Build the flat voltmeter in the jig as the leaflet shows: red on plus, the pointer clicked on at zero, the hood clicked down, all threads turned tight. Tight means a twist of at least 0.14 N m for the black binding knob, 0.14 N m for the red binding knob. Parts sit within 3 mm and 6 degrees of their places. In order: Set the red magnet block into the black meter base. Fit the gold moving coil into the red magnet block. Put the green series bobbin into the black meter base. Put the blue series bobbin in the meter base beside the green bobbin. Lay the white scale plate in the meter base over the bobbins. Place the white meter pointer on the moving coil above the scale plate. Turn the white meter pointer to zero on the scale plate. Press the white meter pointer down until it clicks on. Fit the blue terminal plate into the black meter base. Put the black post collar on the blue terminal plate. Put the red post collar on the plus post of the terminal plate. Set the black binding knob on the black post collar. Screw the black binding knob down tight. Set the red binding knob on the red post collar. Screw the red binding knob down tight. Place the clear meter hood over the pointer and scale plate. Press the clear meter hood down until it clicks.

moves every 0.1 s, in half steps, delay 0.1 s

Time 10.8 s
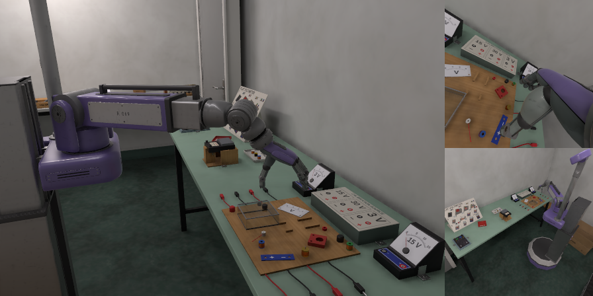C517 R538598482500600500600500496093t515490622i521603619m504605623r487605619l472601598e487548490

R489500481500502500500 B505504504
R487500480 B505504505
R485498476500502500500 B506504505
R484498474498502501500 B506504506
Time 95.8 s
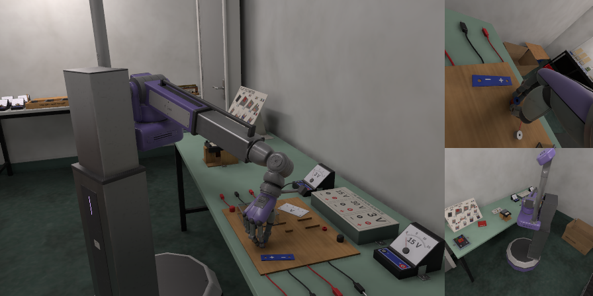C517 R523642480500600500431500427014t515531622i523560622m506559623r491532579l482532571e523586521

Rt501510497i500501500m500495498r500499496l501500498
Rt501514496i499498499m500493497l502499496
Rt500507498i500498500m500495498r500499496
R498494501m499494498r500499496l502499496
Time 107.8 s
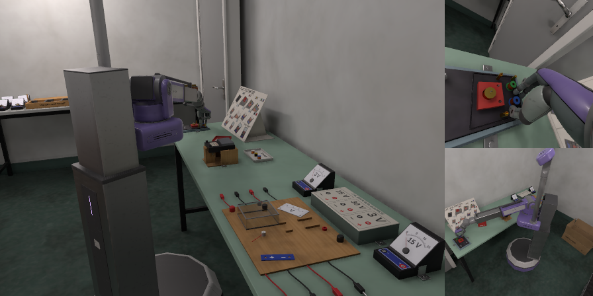C517 R468638832500600500540500592025t515527622i524567623m506568623r491531578l482532570e456582781

R499462498
R499456498
R501460497
R501470497
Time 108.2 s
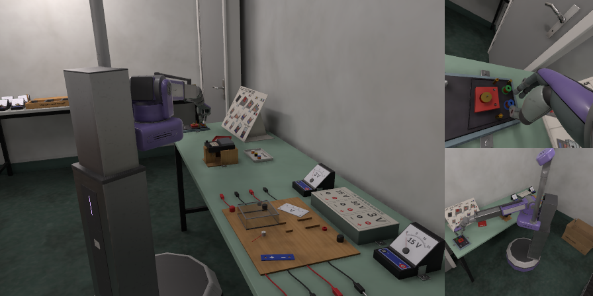C517 R468631832500600500540500592025t515527622i524567623m506568623r491531578l482532570e455576781

R501482497
hold
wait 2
Rt500497500i500504500m500498499
Rt499488502i498515501m499488493
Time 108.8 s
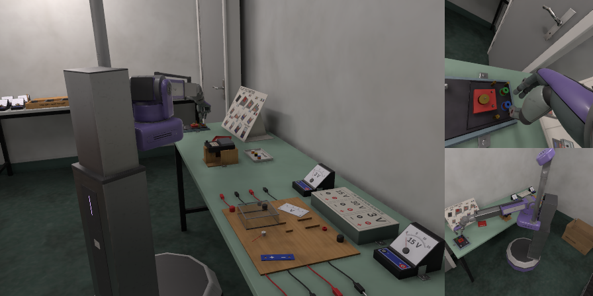C517 R468629832500600500540500592025t515527622i524567623m506568623r491531578l482532570e455574781

Rt499475502i495527499m499480484
Rt500469500i495530496m500477475
Rt501474498i495521495m501481472
Ri496511496m501489483
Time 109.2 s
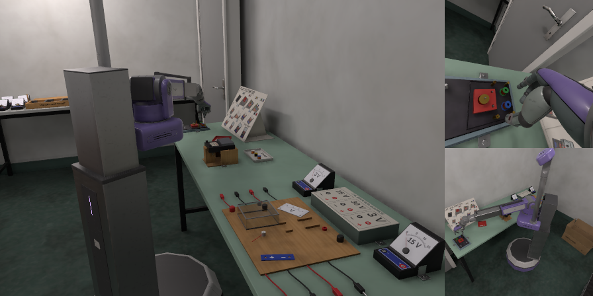C517 R468629832500600500540500592056t515500624i519597621m505545603r491531578l482532570e455574781

Rm501494492
Rm500498495
R501496497t500500499i500499500m500499496
R504494489t500505500i500496501
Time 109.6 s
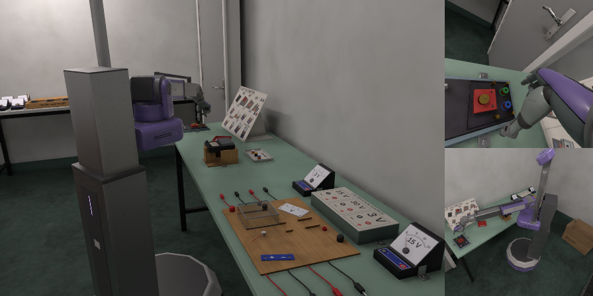C517 R468629832500600500540500592065t515490622i516603619m506536588r491531578l482532570e455574781

R510490478t500508500i500493502
R520486456500502500500t500510500i500491502
R530480436t499510500i499490502
R542476413500504500500t499510495i499490495
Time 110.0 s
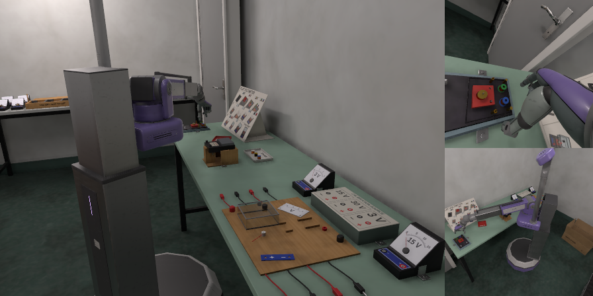C517 R471627826500600500541500591051t515500622i516595621m506536587r491531578l482532570e458572773

R552472396500504500500t500511488i500492493
R559472382500506500500t501509487i500495493
R563472377500506500500t500502496i500496493
R565480376500506500500t500502496i500496493
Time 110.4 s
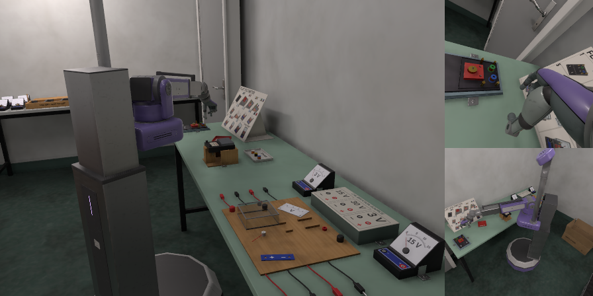C517 R482622805500600500544500590033t516512610i515585614m506536587r491531578l482532570e467568751

R568488378500506500500t500506498i501494500m500500499r500500499
R571494376498506501500t500500498i500501500m501500500
R574498377497504499500t500503500i500497499
R575500379497504499500t501510499i502487495m500499497r500499497l501499498
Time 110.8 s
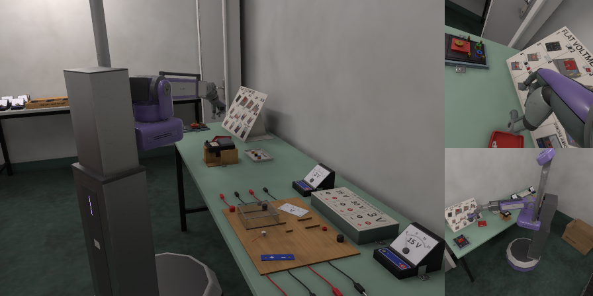C517 R496620780499600501548500588029t515515609i515581611m506536586r491531578l482532570e477566728

R576500381499506498500t500499499i500501499m499500500r500499500l500500501
R578498382500506500500t500500499i500501500r500499500
R581498383498504501500t500494499i499507500r500501501
R581500383498504501500t500497499m500500501r500501500
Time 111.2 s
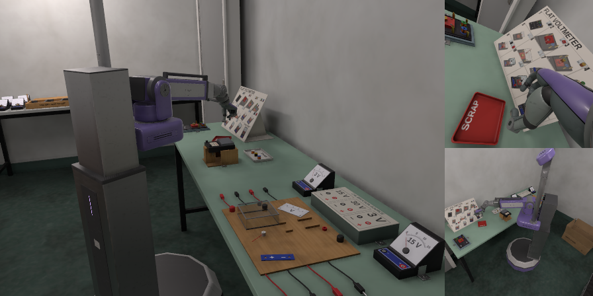C517 R512620755500600501550499586025t516517608i516578609m506536586r491531578l481532570e488566707

R579500383497504499500
R579500383499504498500i500501499
R581498383
R577498382
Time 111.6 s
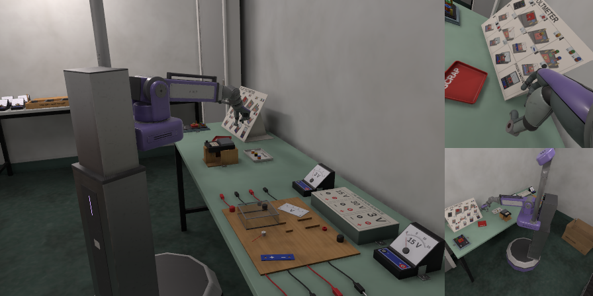C517 R529620731500600501553499585029t516514607i516581608m506536587r491532578l481532570e500566687

R575498379497502499500
R570500377
R564500375498502501500
R556500372498502501500
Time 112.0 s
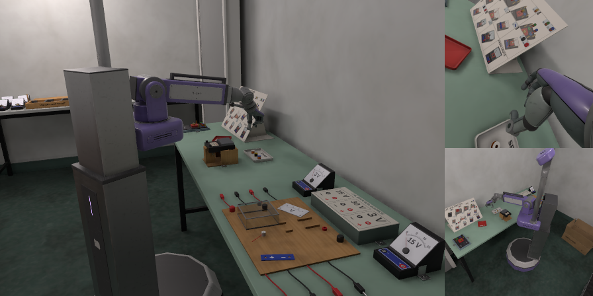C517 R544620706500600501553499585029t516514607i516581608m506536587r491532578l481532570e511566667

R550498368497504499500
R542498365497504499500
R535498364498504501500
R526500363498504501500
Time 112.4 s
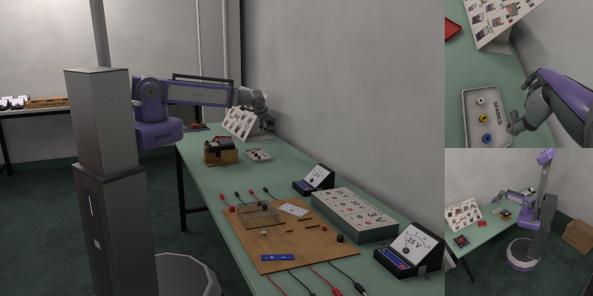C517 R553620679500600501555500583029t516514607i516581608m506536587r491532578l481532570e518566646

R520500359497506499500
R510500362497506499500
R504498358498506501500
R499498360498506501500
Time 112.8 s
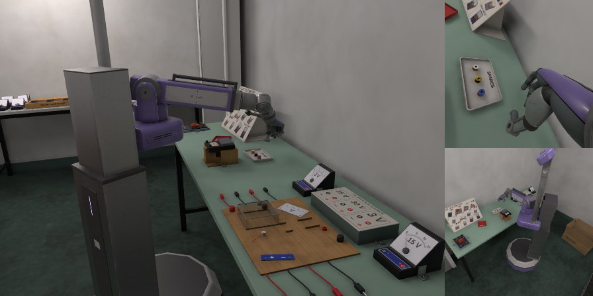C517 R557620650500600501558499581029t516514607i516581608m506536587r491532578l481532570e519566623

R495500357498506501500
R492500359498506501500
R490500360498506501500
R491498362498506501500
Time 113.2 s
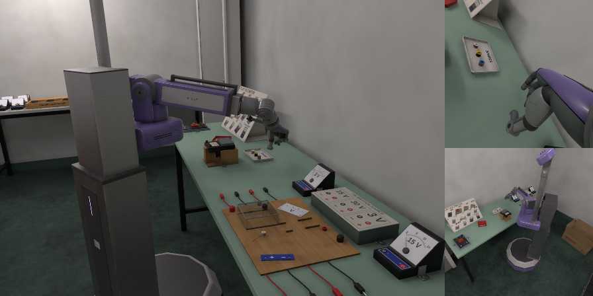C517 R556620621500600501562499579029t516514607i516581608m506536587r491532578l481532570e517566600

R492498359496506502500
R493498358496506502500
R496500359498506501500
R498510358498506501500
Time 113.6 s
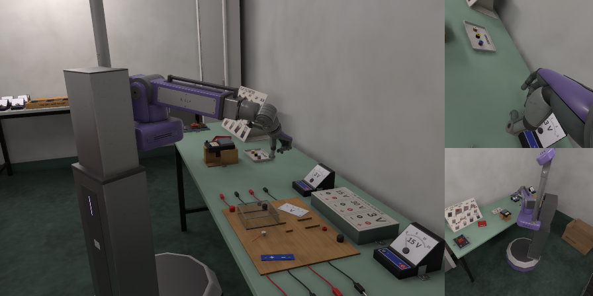C517 R554619592501600501565499576029t516514607i516581608m506536587r491532578l481532570e517566577

R501520359498506501500
R503532365
R506542368499504503500
R508548371497506503500
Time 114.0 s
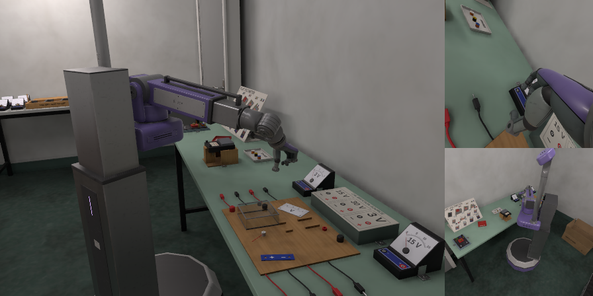C517 R554624564501600501567499574029t516514607i516581608m506536587r491532578l481532570e519571552

R511548377496506502500
R510544395497504499500
R510538414497504499500
R509526441
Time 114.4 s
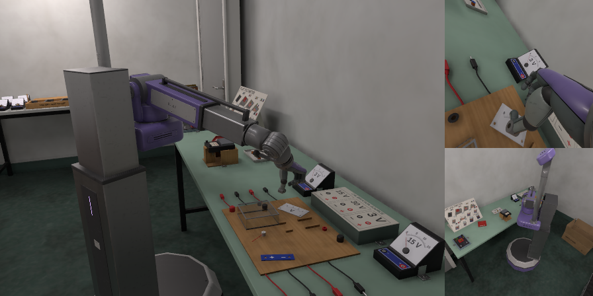C517 R556634540500600501570499571029t516514607i516581608m506536587r491532578l481532570e522580532

R504518461498502501500
R503508481
hold
hold
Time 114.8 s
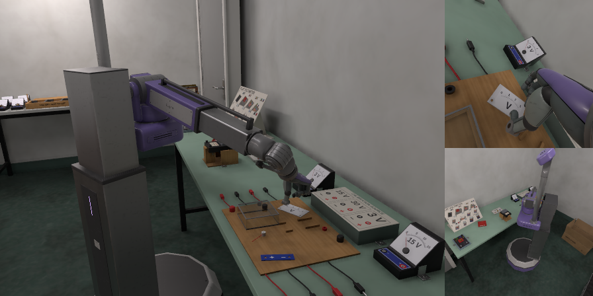C517 R557638532500600500571500571029t516514607i516581608m506536587r491532578l481532570e523582527

hold
hold
hold
R500500504
hold
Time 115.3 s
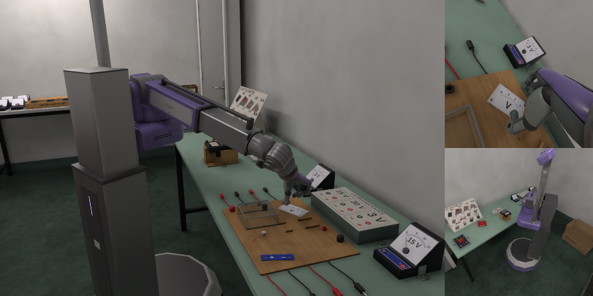C517 R557638533500600500571500571029t516514607i516581608m506536587r491532578l481532570e523582528

hold
R499498503
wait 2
R499502503
R499510503
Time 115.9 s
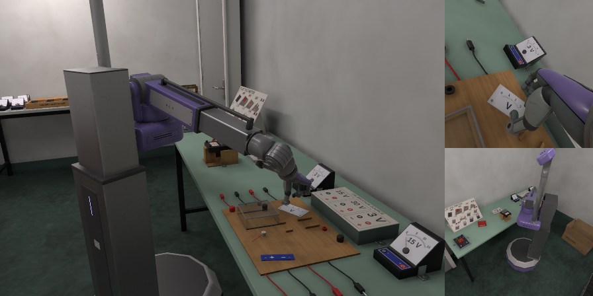C517 R557638533500600500571500571029t516514607i516581608m506536587r491532578l481532570e523582528

R498520501
R498530501
R498534501
R499534503
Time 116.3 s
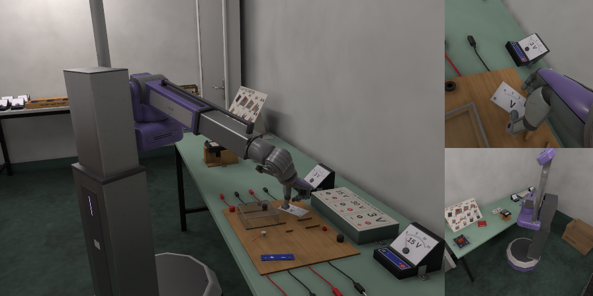C517 R557644533500600500571500571029t516514607i516581608m506536587r491532578l481532570e523587528

R501524502
R501514502
R499506503
Rt500501500i500499499
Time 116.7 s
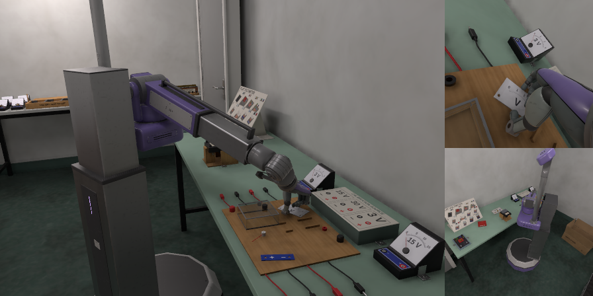C517 R557647533500600500571500571029t515514607i516581607m506536587r491532578l481532570e523590528

Rt501505499i501496498
Rt501505498i501495498
R501504502t501505498
Rt500501500i500501500
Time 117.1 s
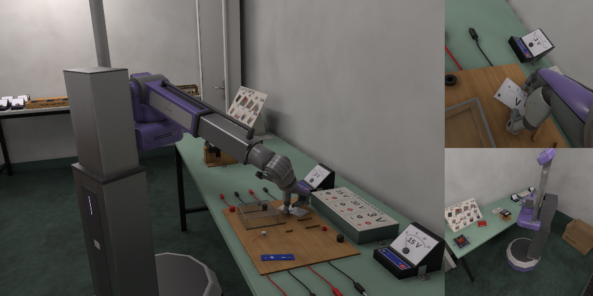C517 R557647533500600500571500571025t516518606i516579606m506536587r491532578l481532570e523590528

Rt499502500i500496500m500500499r500499499l501500499
Rt500505500i501493499m501498496r500499496l502499496
Rt500507499i501492498
Rm500498496r500499496l502499496
Rm500498496r500499496l502499496
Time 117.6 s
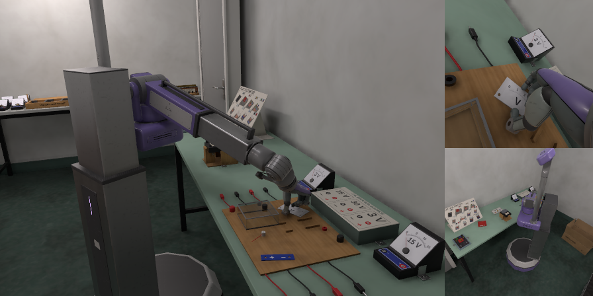C517 R557647533500600500571500571024t516518606i516579606m507534583r492531575l483531567e523590528

R499498503m500498496r500499496
R499494503m500499496r500499496l501499496
R501488502m500499496r500499496l501500496
R500480500m500499496r500499496
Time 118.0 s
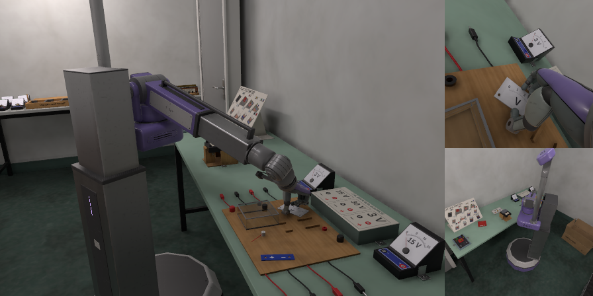C517 R557647533500600500571500571023t516518607i516579606m506533578r492529571l484530562e523589528

R498472501m500499496r500499496l500500498
R498470501i501492498m500499496r500499496l500500498
R501476502
R501486502m500500497r500500496l500501499
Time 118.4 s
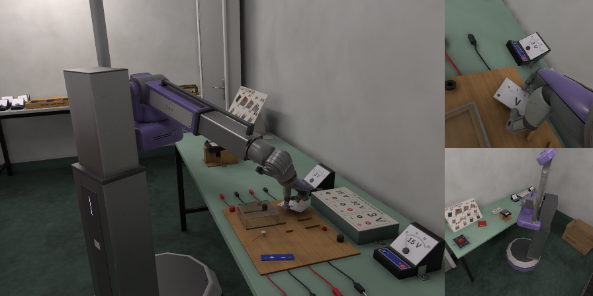C517 R557642533500600500571500571022t516518607i516579606m507531574r492528567l484530558e523585528

hold
hold
R499492513500502500500m500501498r500501497
R499484527
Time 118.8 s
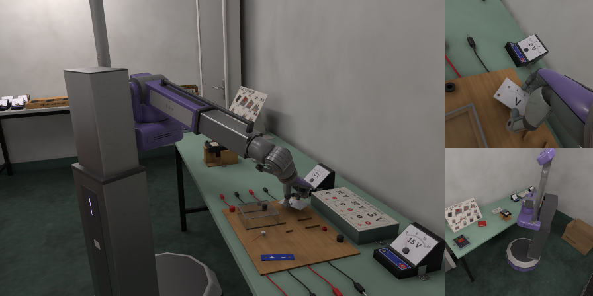C517 R557641533500600500571500570023t516518607i516579606m507531571r492528565l483531557e523584529

R500472548500502500500
R502462567500504500500
R502452591500504500500
R503444608500506500500
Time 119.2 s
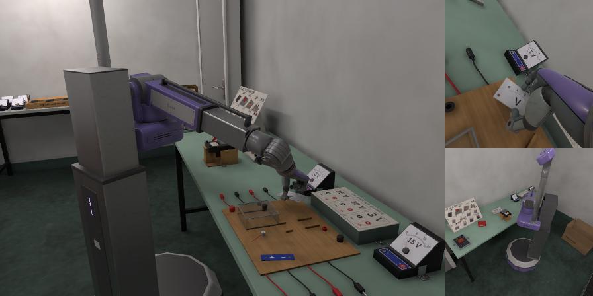C517 R557634544500600500573500569023t516518607i516579606m507532570r492529564l483531557e521578541

R504440621500506500500
R507440628502506499500
R508450630502506499500
R509458632502506499500
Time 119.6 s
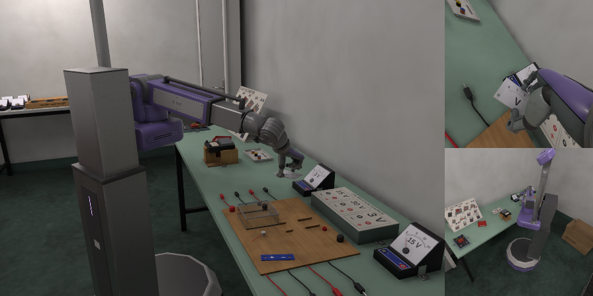C517 R558623569500600500575500566023t516518607i516579606m507532570r492529564l483531557e519567565

R509472636
R511486637500504500500
R513496641
R512500639502504499500
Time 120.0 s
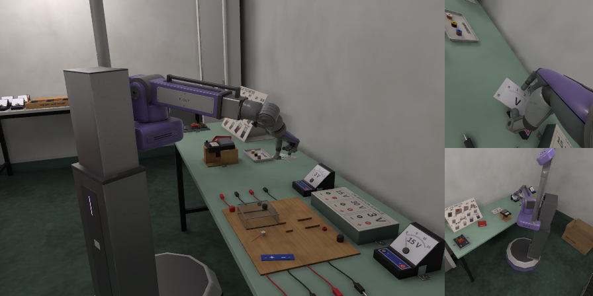C517 R560618597499600499578501563023t516518607i516579606m507532570r492529564l483531557e519564590

R513500641t499508498
R512500639
R513502641
R509502638
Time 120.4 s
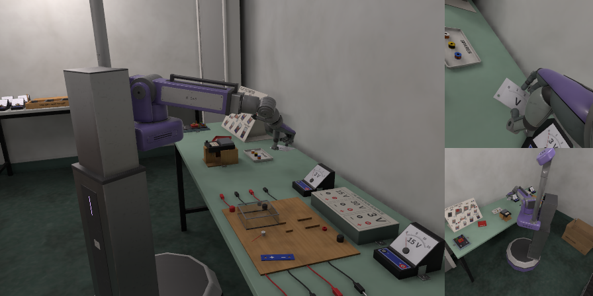C517 R563618626499600500579501562023t515518607i516579606m507532570r492529564l483531557e519564613

R506500640
R503500639502502499500
R497500640
R491500640502502499500
